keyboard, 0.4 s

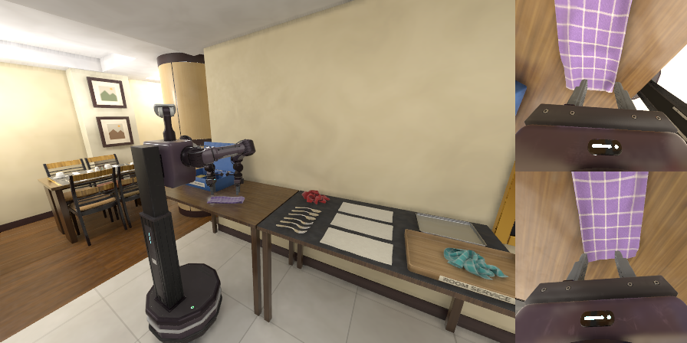R -173 570 1470, -5 100 0, 6 0 100, 50. L -375 571 1483, 5 100 0, -6 0 -100, 50. Base. Camera 656, -1 26 96, 100 3 0

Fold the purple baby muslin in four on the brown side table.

R> a3 f2 s5 e4 L> d3 f2 w7 e4
